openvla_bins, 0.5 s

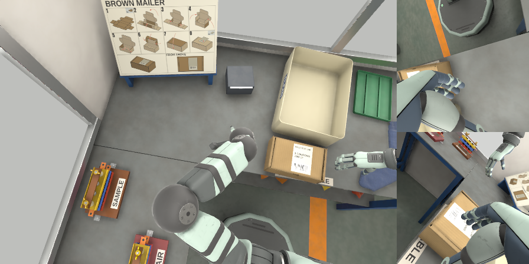R 535 133 835, -6 45 89, -97 -24 6, 80, tips 12 -7 104, 18 85 106, 3 85 105, -11 86 102. L 143 21 856, -10 -45 89, -53 -73 -43, 76, tips 12 5 105, 18 -83 105, 3 -84 105, -11 -83 102. Base. Camera 1827, 0 -33 -94

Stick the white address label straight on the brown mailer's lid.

done
